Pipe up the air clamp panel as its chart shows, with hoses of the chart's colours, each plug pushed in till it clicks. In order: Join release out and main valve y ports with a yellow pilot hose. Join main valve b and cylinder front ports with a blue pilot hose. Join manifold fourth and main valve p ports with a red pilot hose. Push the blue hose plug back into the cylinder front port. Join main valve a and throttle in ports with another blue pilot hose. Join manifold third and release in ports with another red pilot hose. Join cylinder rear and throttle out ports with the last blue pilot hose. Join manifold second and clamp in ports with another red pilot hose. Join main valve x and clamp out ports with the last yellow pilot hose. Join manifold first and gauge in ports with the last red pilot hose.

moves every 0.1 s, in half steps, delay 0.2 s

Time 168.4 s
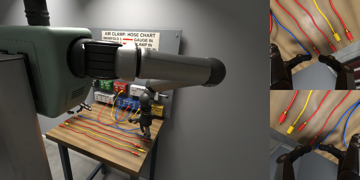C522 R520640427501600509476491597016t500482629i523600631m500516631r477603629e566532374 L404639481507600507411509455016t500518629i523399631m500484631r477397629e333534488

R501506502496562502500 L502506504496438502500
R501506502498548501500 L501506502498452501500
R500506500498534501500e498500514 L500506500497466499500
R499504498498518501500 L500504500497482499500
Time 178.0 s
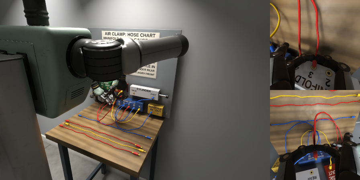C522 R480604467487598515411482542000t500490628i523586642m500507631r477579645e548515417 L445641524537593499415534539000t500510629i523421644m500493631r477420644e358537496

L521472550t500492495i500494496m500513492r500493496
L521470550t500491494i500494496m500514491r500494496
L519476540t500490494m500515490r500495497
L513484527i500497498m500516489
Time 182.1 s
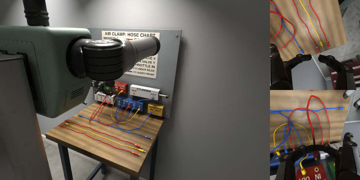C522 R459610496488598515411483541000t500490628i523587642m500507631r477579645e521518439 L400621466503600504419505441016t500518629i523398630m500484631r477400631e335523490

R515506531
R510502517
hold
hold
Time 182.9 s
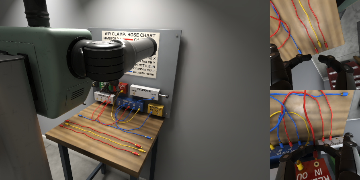C522 R464612506488598516410482541000t500490628i523587642m500507631r477579645e518520441 L399621465503600503420504440016t500518629i523398630m500484631r477400631e335524490

hold
L503498496
hold
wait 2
R504496503
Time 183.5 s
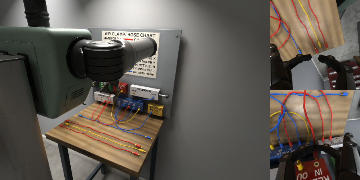C522 R464612506488598516411482541000t500490628i523587642m500507631r477579645e518520441 L400621465503600503420504440016t500518629i523398630m500484631r477400631e335524490

R506494508
R507492510
R507494510
R507498510
R507502510
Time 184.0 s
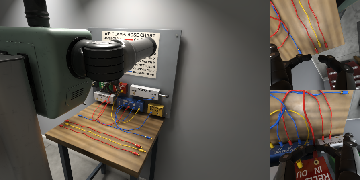C522 R465611508488598516411482541000t500490628i523587642m500507631r477579645e517519441 L399621465503600503420504440016t500518629i523398630m500484631r477400631e335524490

R504506509
R504506509
R507500510
R510492511
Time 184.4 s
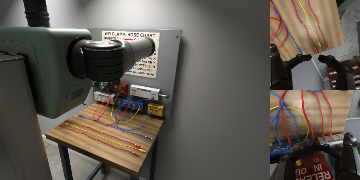C522 R466612511488598516410482541000t500490628i523587642m500507631r477579645e516520442 L399621465503600503420504440016t500518629i523398630m500484631r477400631e335524490

R510490511
R510488511
R510488513
R512486516t500521484m500468470r500499500
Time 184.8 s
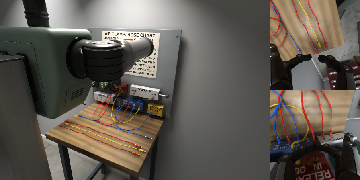C522 R467612513488598516410482541000t500489628i523587642m500507631r477579645e514520442 L399621465503600503420504440016t500518629i523398630m500484631r477400631e335524490

R513486523
R518486529
R520486533
R519482531
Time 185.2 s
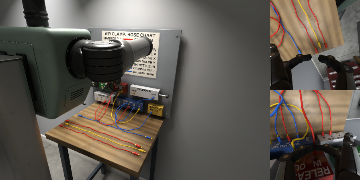C522 R468611514488598514410483541000t500489629i523587642m500507631r477578645e513519443 L399620465503600503420504440016t500518629i523398630m500484631r477400631e335524490

R522478532t500522483m500467469
R521478530
R516486519t500523481m500467467
R509494505
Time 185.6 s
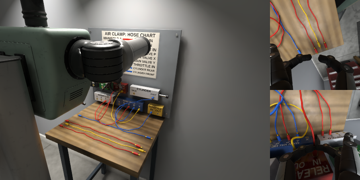C522 R468610515487598513410483541000t500489630i523587642m500506632r477578645e511519444 L399620464503600503420504440016t500518629i523398630m500484631r477400631e335524490

R505496496e513488494
R499498489e507490497 L503500496
R498498487e505498497
hold
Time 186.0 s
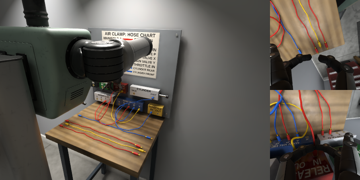C522 R468610515488598515411482541000t500489630i523587642m500506633r477578645e513519443 L400621465503600503420504440016t500518629i523398630m500484631r477400631e335523490

R499496489
hold
Rt500523481m500466466
R500496491
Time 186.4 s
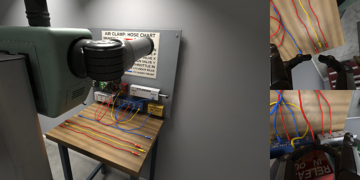C522 R468611515488598516411482541000t500489630i523587642m500506633r477578645e515518442 L400621465503600503420504440016t500518629i523398630m500484631r477400631e336523490

R503496496
R504496505
R508492512
R510492513
R506496504
